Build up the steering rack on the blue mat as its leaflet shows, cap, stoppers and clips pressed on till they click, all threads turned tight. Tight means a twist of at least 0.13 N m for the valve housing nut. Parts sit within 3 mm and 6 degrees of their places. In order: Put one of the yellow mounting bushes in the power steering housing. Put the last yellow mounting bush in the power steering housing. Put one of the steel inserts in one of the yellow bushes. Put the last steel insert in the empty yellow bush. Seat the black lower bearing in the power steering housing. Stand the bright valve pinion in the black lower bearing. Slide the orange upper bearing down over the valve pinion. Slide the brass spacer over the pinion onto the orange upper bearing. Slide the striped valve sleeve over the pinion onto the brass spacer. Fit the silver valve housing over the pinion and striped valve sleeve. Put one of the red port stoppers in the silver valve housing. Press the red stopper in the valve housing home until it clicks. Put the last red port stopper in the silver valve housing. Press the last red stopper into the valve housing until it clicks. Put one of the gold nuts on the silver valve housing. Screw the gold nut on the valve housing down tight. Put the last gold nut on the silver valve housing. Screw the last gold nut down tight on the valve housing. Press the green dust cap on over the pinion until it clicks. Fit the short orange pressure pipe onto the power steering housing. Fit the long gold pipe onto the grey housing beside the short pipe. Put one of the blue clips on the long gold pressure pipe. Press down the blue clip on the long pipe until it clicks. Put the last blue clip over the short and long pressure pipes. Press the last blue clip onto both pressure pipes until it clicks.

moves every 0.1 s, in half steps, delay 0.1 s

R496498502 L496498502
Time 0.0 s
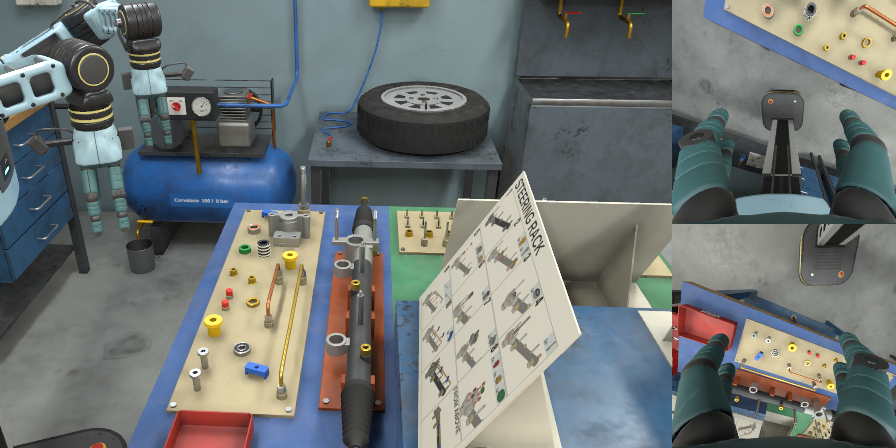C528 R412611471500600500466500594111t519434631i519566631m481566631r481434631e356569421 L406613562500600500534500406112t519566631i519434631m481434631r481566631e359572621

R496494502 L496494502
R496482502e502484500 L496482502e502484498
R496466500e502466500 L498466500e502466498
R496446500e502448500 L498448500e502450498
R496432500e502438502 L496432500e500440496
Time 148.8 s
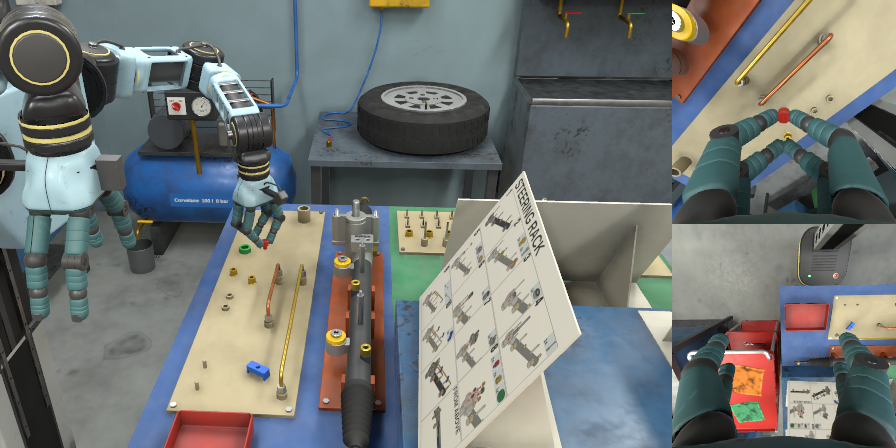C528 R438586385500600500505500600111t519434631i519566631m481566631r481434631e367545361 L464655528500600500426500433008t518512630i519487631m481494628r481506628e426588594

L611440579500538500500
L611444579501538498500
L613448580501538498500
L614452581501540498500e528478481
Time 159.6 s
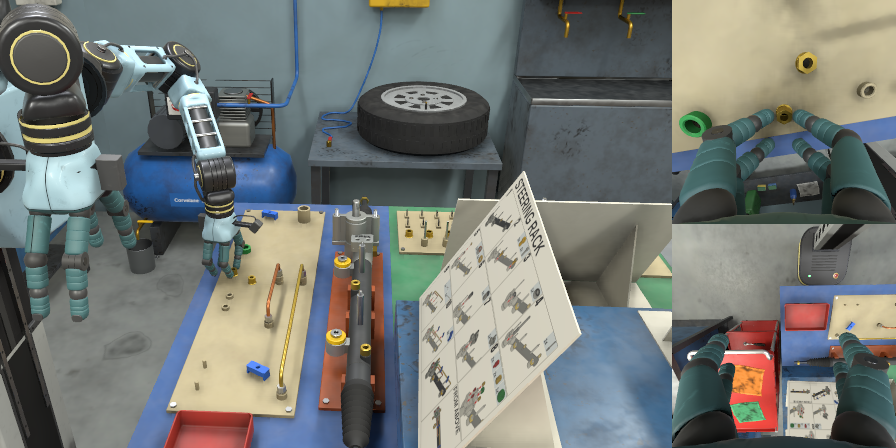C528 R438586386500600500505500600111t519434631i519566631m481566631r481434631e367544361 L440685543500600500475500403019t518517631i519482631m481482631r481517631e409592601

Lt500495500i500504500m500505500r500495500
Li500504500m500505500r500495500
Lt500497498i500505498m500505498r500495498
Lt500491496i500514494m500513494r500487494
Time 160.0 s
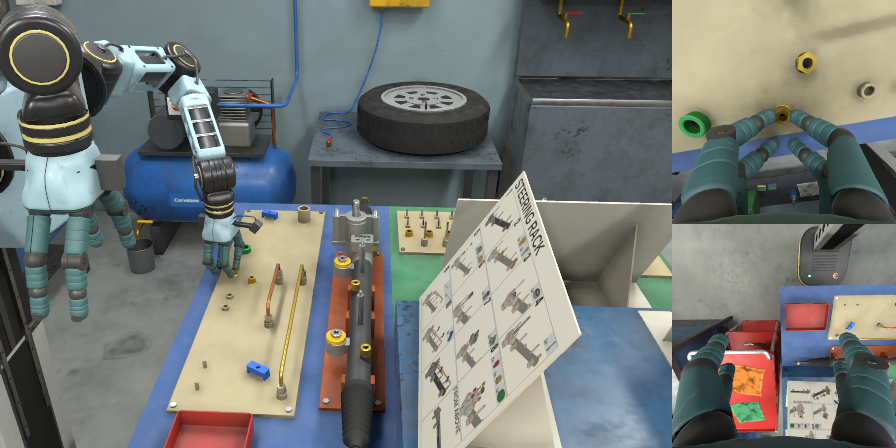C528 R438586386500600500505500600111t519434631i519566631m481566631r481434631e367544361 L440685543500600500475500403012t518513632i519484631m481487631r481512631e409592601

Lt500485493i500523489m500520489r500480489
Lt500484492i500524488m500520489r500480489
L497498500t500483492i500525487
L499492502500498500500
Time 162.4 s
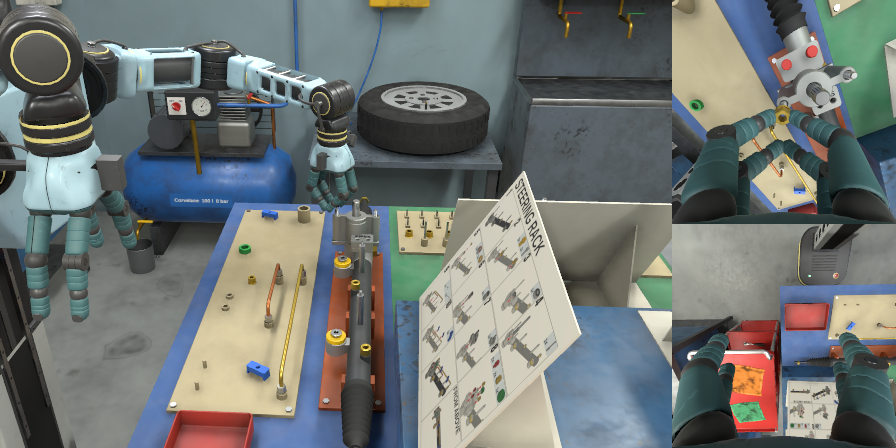C528 R439586385500600500505500600111t519434631i519566631m481566631r481434631e367545361 L498647545499600500587501450009t518511630i519486630m481494628r481505628e434586587

hold
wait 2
L499500502
L500502503
L500506503
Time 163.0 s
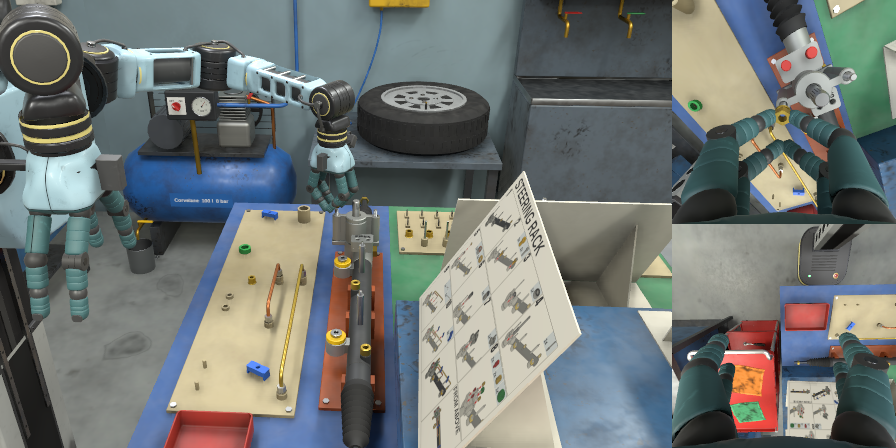C528 R439586385500600500505500600111t519434631i519566631m481566631r481434631e367545361 L499647545500600500587500451009t518511630i519486630m481494628r481505628e434586587

L500510503
L499512502
L499514502
L497514500
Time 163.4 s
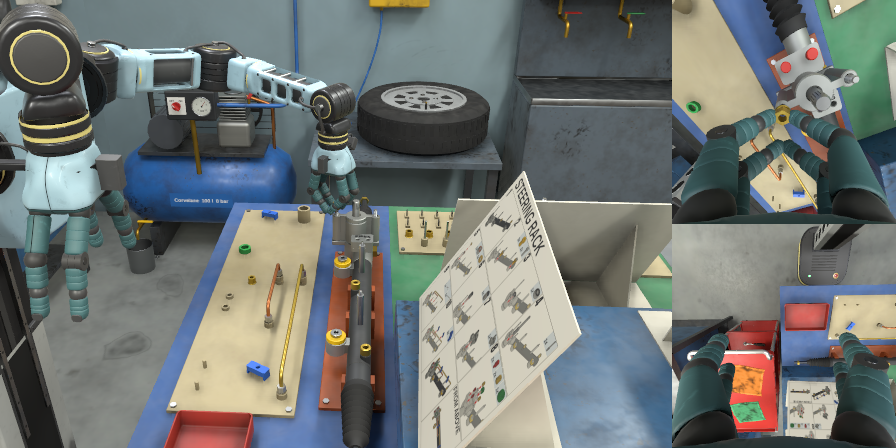C528 R438586386500600500505500600111t519434631i519566631m481566631r481434631e367545361 L499649546500600500587500451009t518511630i519486630m481494628r481505628e434587587

L497512500
L497510500
hold
hold
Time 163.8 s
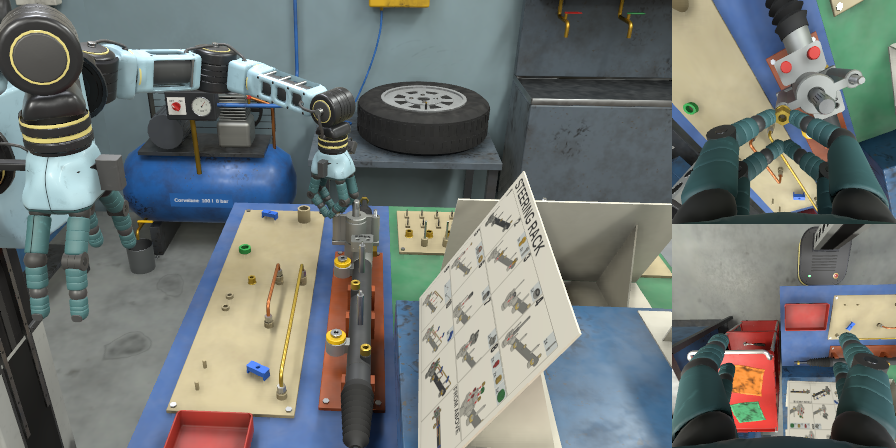C528 R438586385500600500505500600111t519434631i519566631m481566631r481434631e367545361 L499651545500600500587500451009t518511630i519486630m481494628r481505628e434588587

L499500502
hold
Li500526487
hold
L497500503498518499500
L491500508498560499500
L486502514498606499500
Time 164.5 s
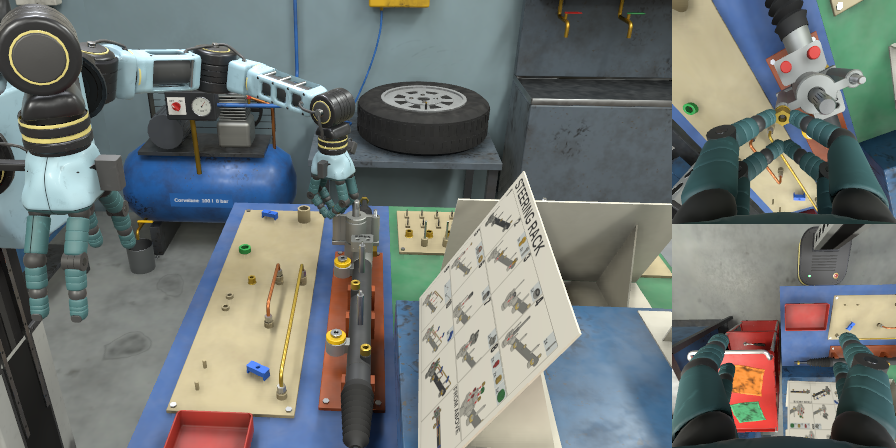C528 R438586385500600500505500600111t519434631i519566631m481566631r481434631e367544361 L499651546500600500586500449009t518511630i519486630m481494628r481505628e434588587

L485502519500640500500
L488502524500656500500
L493500528500664500500
L497500529500666500500
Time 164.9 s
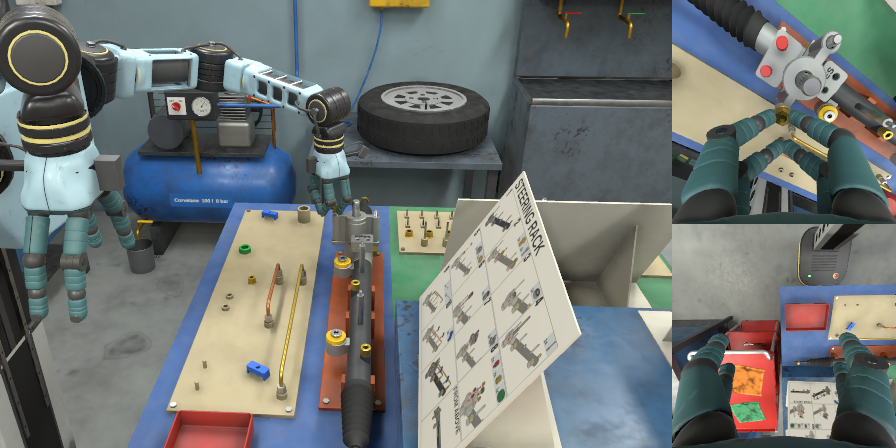C528 R438586385500600500505500600111t519434631i519566631m481566631r481434631e367544361 L497651548500600500540500408009t518511630i519486630m481494628r481505628e432587589

L505500529500666500500e495490506
L510500529500666500500
L516500525500666500500
L518500519500648500500
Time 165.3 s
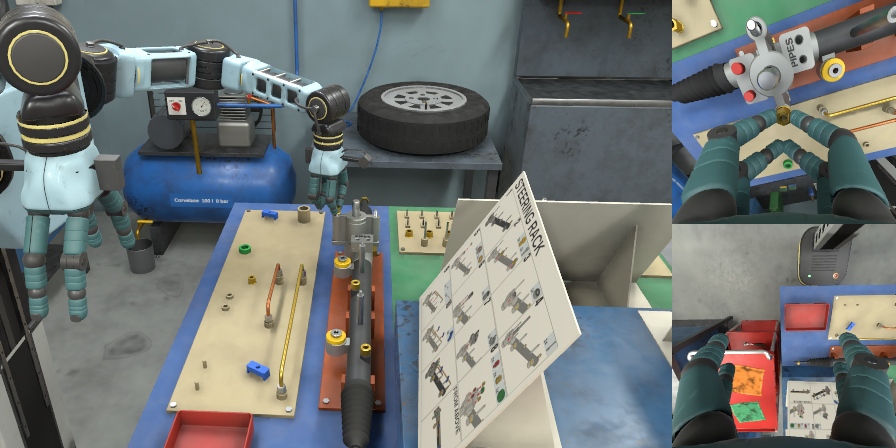C528 R438586385500600500505500600111t519434631i519566631m481566631r481434631e367545361 L497651552500600500454500411009t518512630i519487630m481494628r481505628e431586590

L514500511500604500500
L508500506
hold
hold
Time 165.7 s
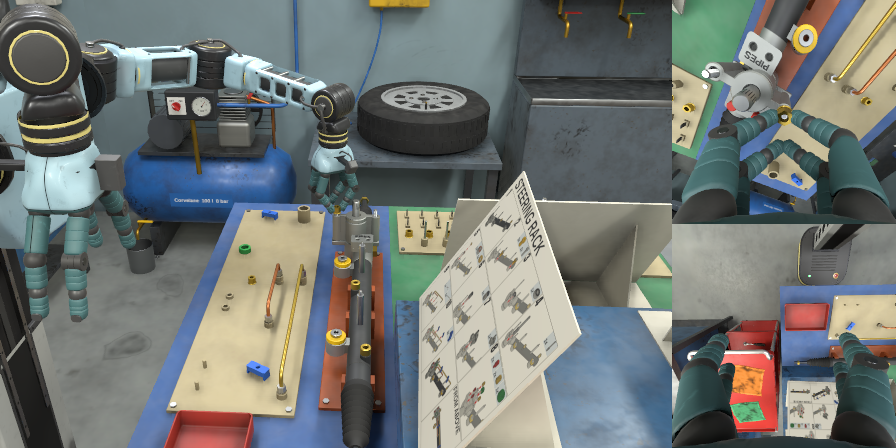C528 R438586385500600500505500600111t519434631i519566631m481566631r481434631e367545361 L499651554499600500410499456009t518513631i519488630m481494628r481505628e432586589

hold
hold
L500500500500492500500t500490496i500515493m500511495r500490495
L497498500500480500500t500498499i500503499m500502499r500498499
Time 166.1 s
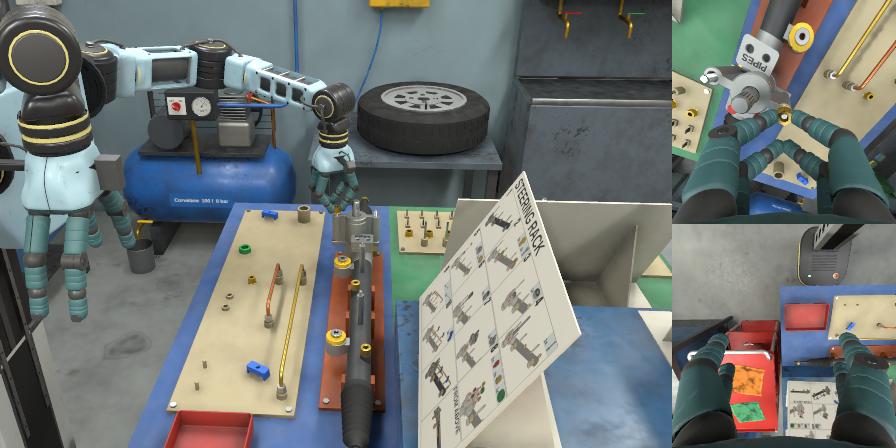C528 R438586385500600500505500600111t519434631i519566631m481566631r481434631e367545361 L499651554499600500409499460009t518513631i519488630m481494628r481505628e432586589

L493498497500448500500t500502500i500498500m500498500r500502500
L488498493500414500500t500503500i500496500m500496500r500504500
L486500486501382498500t500503500i500496500m500496500r500504500
L485500483501360498500
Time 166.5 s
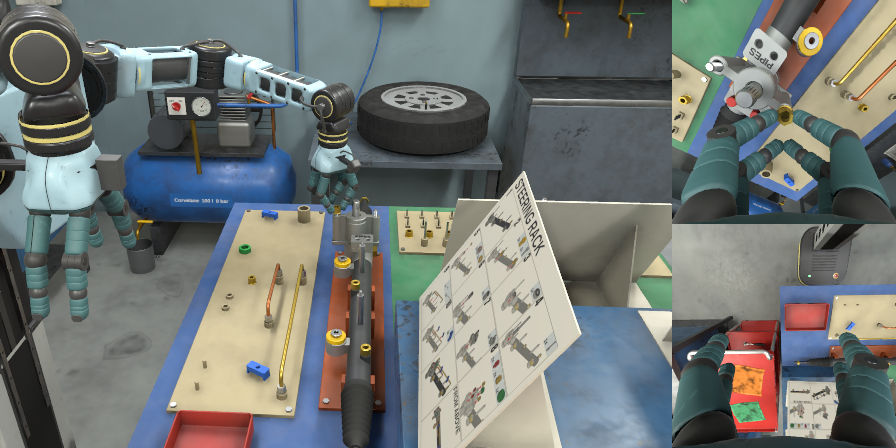C528 R439586386500600500505500600111t519434631i519566631m481566631r481434631e367545361 L498651554499600500419499441014t518516631i519486630m481492628r481507628e432586590

L488498477500348500500i500499500e501500498
L490498477498344499500e507498495
L497498475498342499500i500499500m500496501r500505501
L502498476500340500500m500494502r500506502
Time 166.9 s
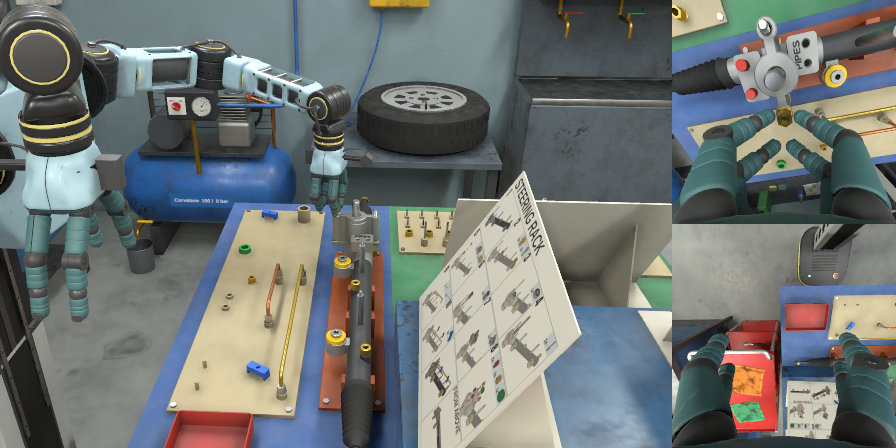C528 R438586386500600500505500600111t519434631i519566631m481566631r481434631e367545361 L497651550500600500484500401018t518518631i519483630m481489629r481510629e431587590

L506500477500340500500t501501500m500494502r500507502
L511500480500348500500i500499501m500495502
L508500486500388500500m500497501
L505498491500434500500
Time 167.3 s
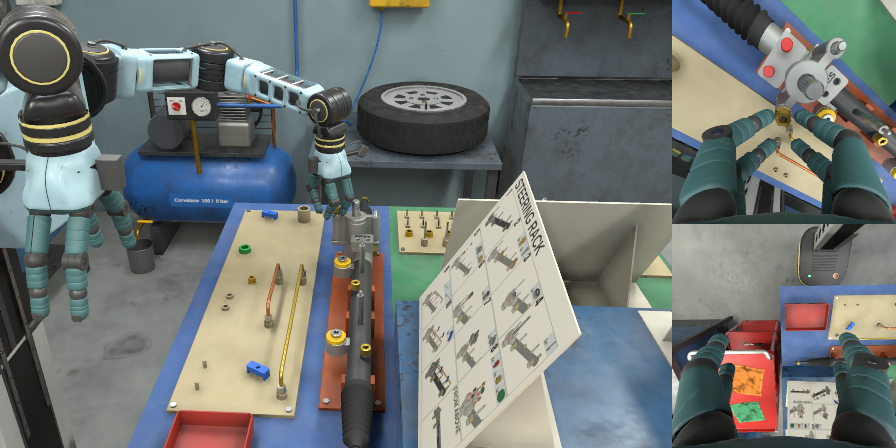C528 R438586386500600500505500600111t519434631i519566631m481566631r481434631e367544361 L498651547500600500563500423020t519518631i519482631m481484630r481516630e433587588

L500498497
Lr500501501
hold
hold
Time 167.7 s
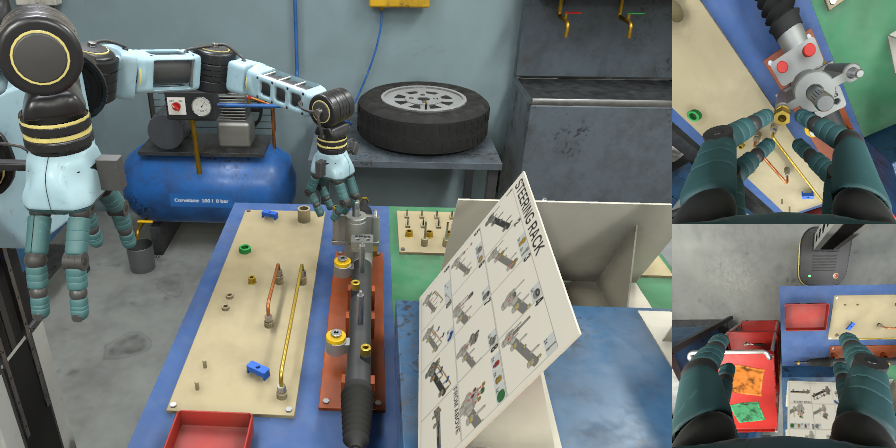C528 R438586386500600500505500600111t519434631i519566631m481566631r481434631e367544361 L498651546500600500583500444021t519519631i519482631m481482631r481518631e434588587

L497502503t500495500i500506500m500505500r500495500
L496502502500504500500r500494500
L495502503500512500500t500495500i500506500r500494500
L492500504500524500500t500495500i500500499m500505500r500495500
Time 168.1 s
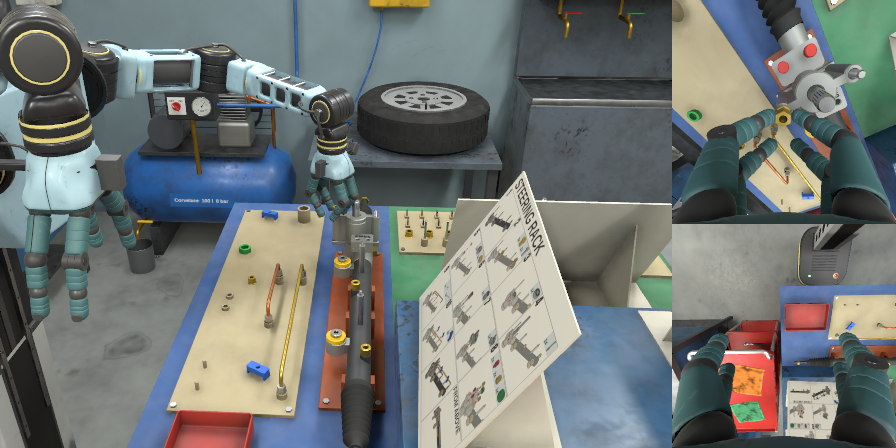C528 R438586386500600500505500600111t519434631i519566631m481566631r481434631e367544361 L498651546500600500583500444015t519515631i519485632m481485631r481515631e434588587

L489500507500552500500t500497499i500507498m500505499r500495498
L488500511500582500500t500491496i500516493m500513494r500486493
L487500516500614500500t500485492i500525487m500520489r500479488
L488500521500636500500t499484492i500526487m500519489r500480489
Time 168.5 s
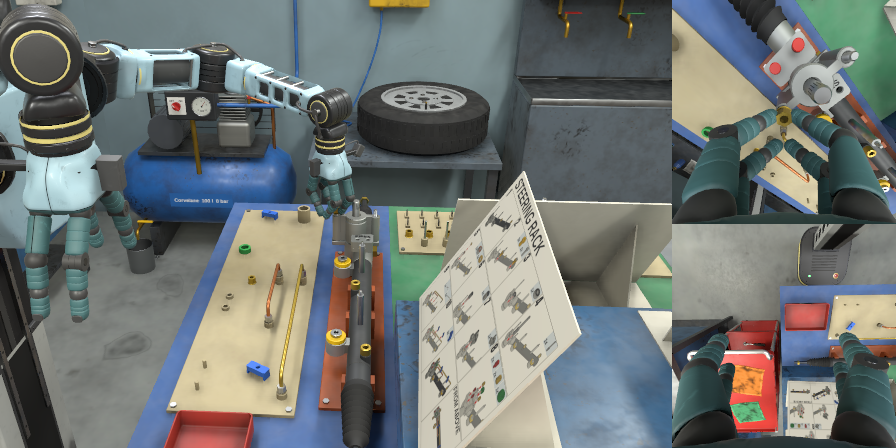C528 R439586385500600500505500600111t519434631i519566631m481566631r481434631e367544361 L497651547500600500562500422010t519513631i519487631m481493629r481506629e433588588

L491498524500650500500t499483492m500518490
L496498527500656500500i500526487e490492510
L502498527500658500500t500484493e495488506
L506498525498658499500
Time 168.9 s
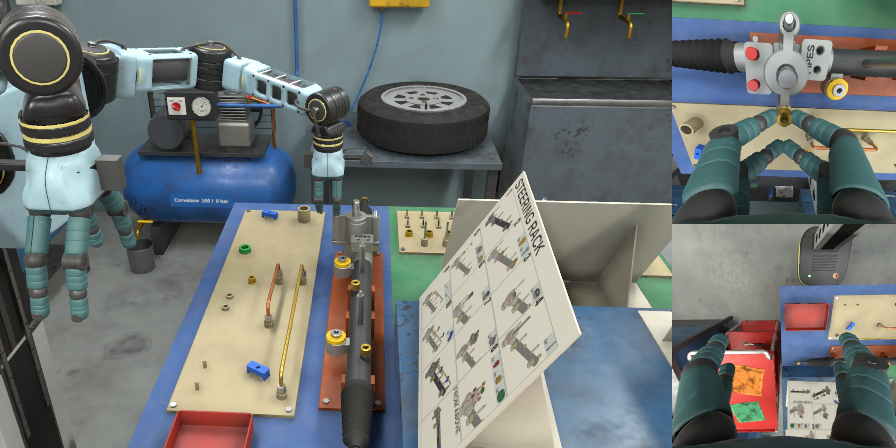C528 R439586385500600500505500600111t519434631i519566631m481566631r481434631e367544361 L496651550500600500488500401009t518513630i519488631m481494628r481505628e431587590

L510498523498658499500
L515498520500652500500
L512498514500612500500
L507498508500566500500
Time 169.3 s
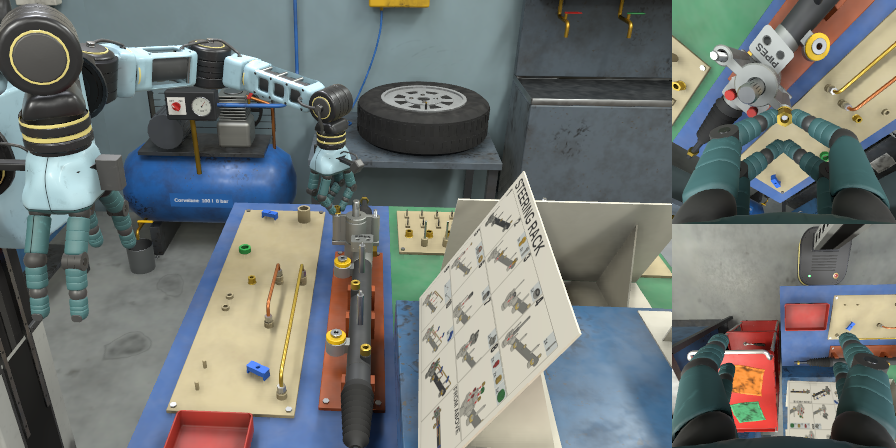C528 R438586385500600500505500600111t519434631i519566631m481566631r481434631e367545361 L498651553500600499418499442009t519513631i519488631m481494628r481505628e431586590

hold
hold
hold
L497498503
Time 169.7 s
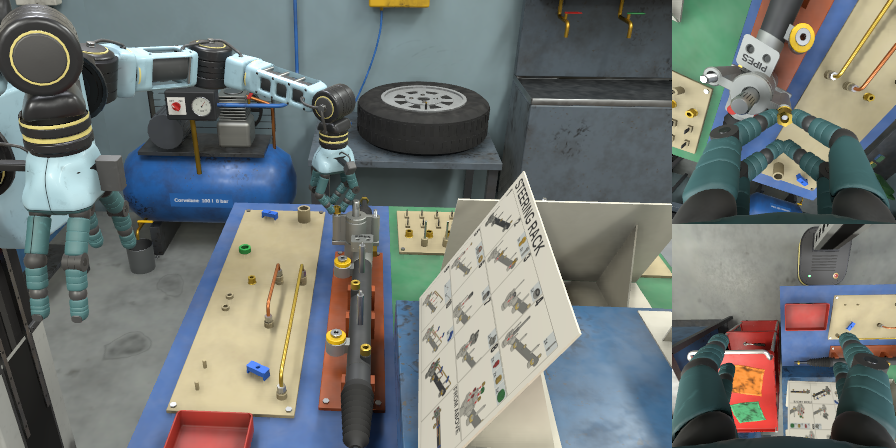C528 R438586385500600500505500600111t519434631i519566631m481566631r481434631e367545361 L499651554500600499409499459009t519513631i519488631m481494628r481505628e432586590

hold
Lt500487494i500519491m500513493r500487493
L496498502500492500500t500496498i500507497m500505498r500496498
L494496501500480500500t500501500i500499500m500499500r500501500
L490496500500448500500t500503500i500497500m500497500r500503500
L487496494500414500500t500504500i500495500m500495500r500504500
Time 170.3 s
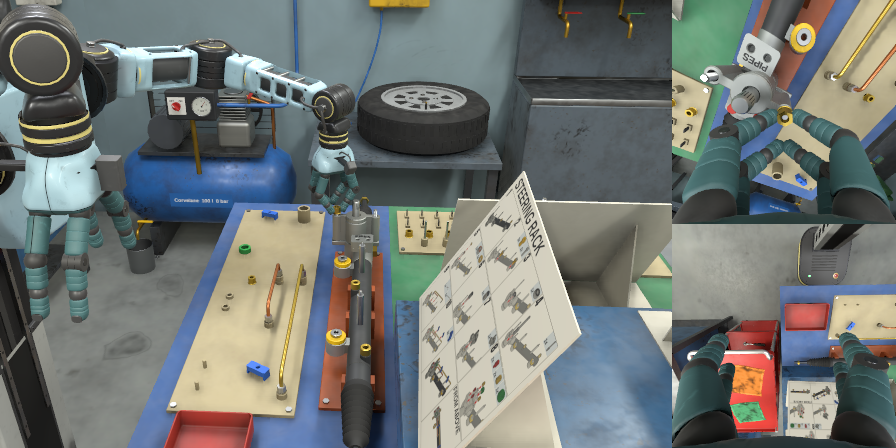C528 R439586385500600500505500600111t519434631i519566631m481566631r481434631e367545361 L499651554500600500410499457011t519514631i519487631m481493629r481506628e432586590

L484498487501380498500
L485498480501356498500
L488500477500342500500m500496501r500505501
L491498472498336499500i500499500m500496501r500505501e508502493
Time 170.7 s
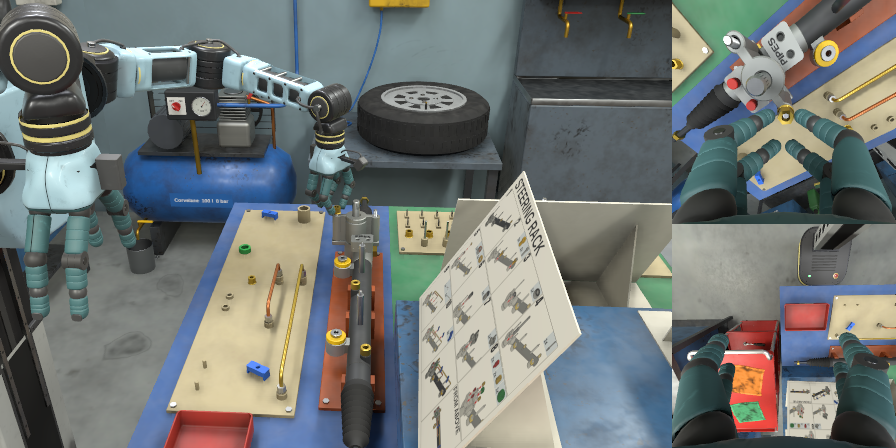C528 R438586386500600500505500600111t519434631i519566631m481566631r481434631e367545361 L497651553500600500437500422019t519518631i519483631m481489629r481509628e431587590

L496500473500334500500m500496502r500506502e510502490
L503498474500334500500m500496502r500505502e517500485
L509498476500334500500m500496501
L513498480500342500500m500497501r500503501
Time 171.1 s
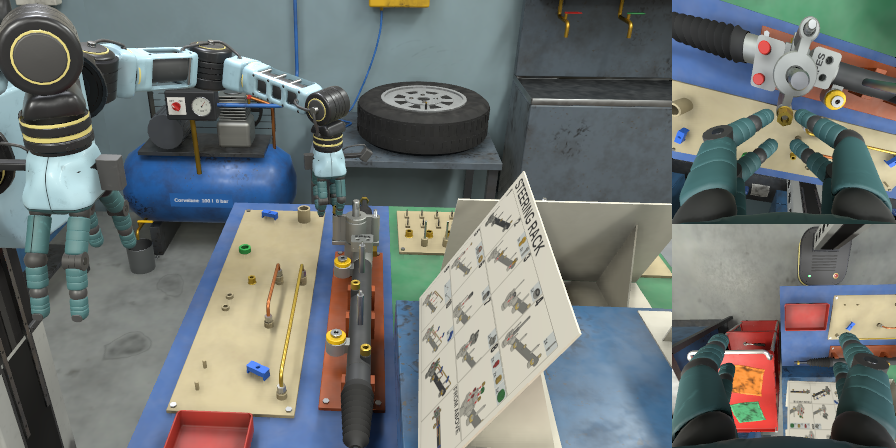C528 R438586386500600500505500600111t519434631i519566631m481566631r481434631e367544361 L496651548500600500531500405021t519518631i519482631m481485630r481515630e432587589

L510498488500384500500
L503500493500432500500
Lm500499500
Lr500501500
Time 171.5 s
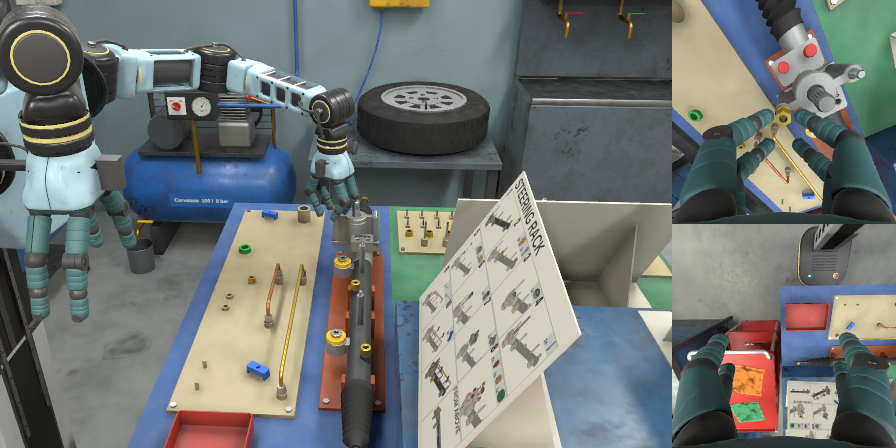C528 R439586385500600500505500600111t519434631i519566631m481566631r481434631e367545361 L498651546500600500582500443021t519518631i519482631m481482631r481517631e434588587

hold
hold
L500500500t500496500i500505500m500505500r500495500
L500502500501502498500r500495500
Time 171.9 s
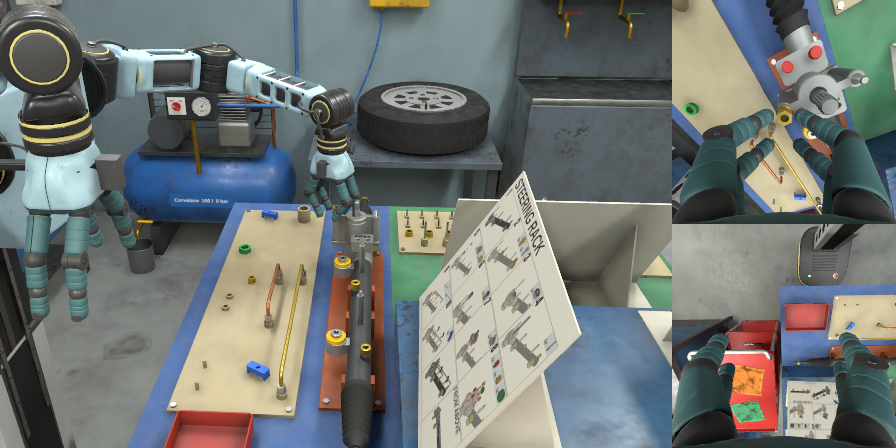C528 R438586386500600500505500600111t519434631i519566631m481566631r481434631e367545361 L498651546500600500587500450021t519518631i519482631m481482631r481518631e434588587

L497502500501510498500t500496500i500505500
L493500502500524500500t500496500m500505500r500495500
L491500505500554500500t500496500i500500499m500504500r500496500
L487500510500584500500t500498499i500506498m500504499r500496499
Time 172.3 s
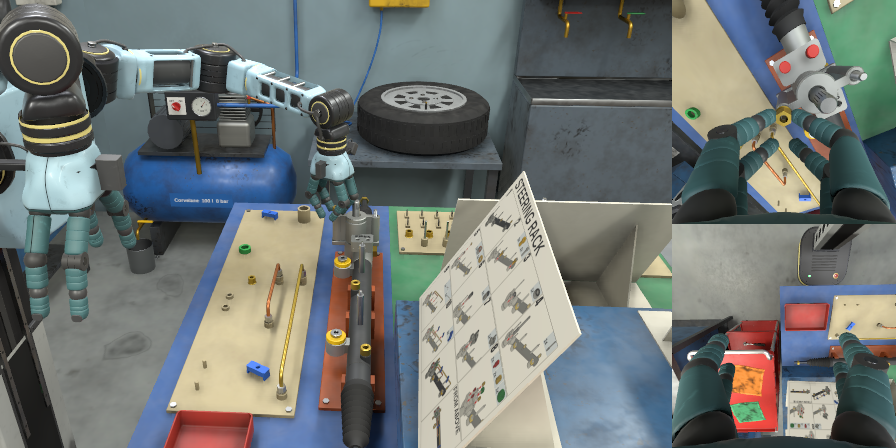C528 R438586386500600500505500600111t519434631i519566631m481566631r481434631e367545361 L498651546500600500583500444013t519514631i519485632m481487631r481513631e434588587

L486500514500616500500t500492496i500516493m500512494r500488494
L485498522500640500500t500487493i500525488m500520489r500480489
L490498525500654500500t499485493i500526487m500520489r500480489
L494498526500662500500t499484493i500526487
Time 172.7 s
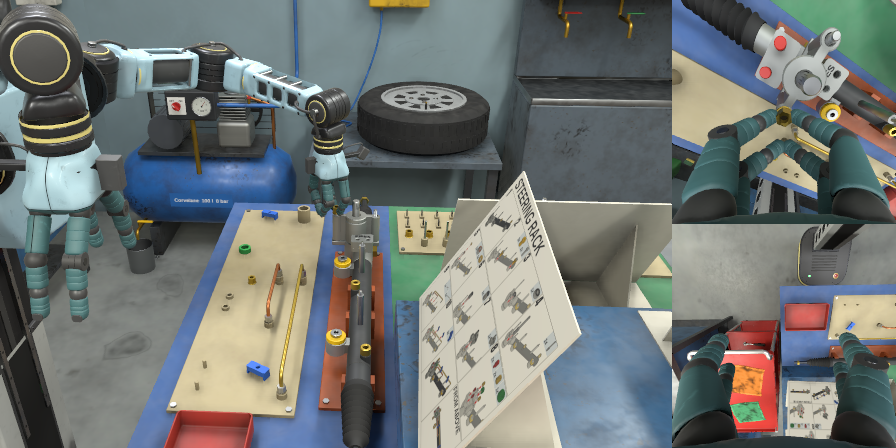C528 R438586386500600500505500600111t519434631i519566631m481566631r481434631e367545361 L497652548500600500545500411010t519513630i519487631m481494628r481506628e432587589

L502498527500664500500
L506498525500666500500t500484493e497492503
L511498524500666500500e504490498
L515498520500658500500
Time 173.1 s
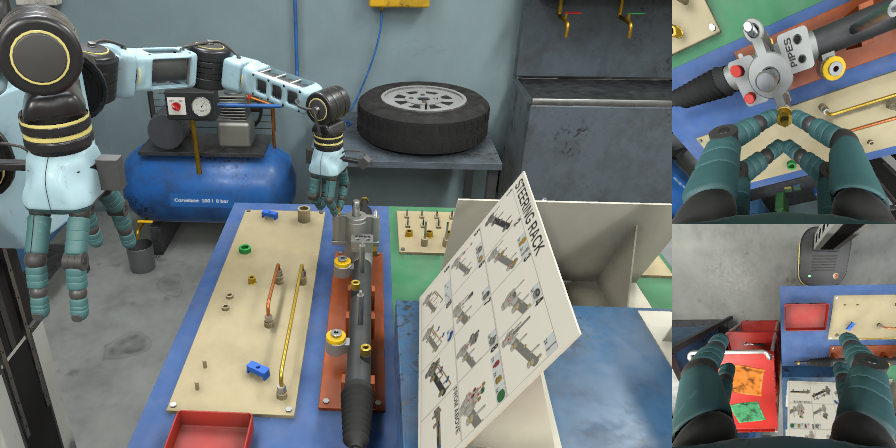C528 R438586386500600500505500600111t519434631i519566631m481566631r481434631e367545361 L497652552500600500450500413009t518513630i519488631m481495628r481505628e431587590

L512496514500616500500
L507498508500568500500
hold
hold
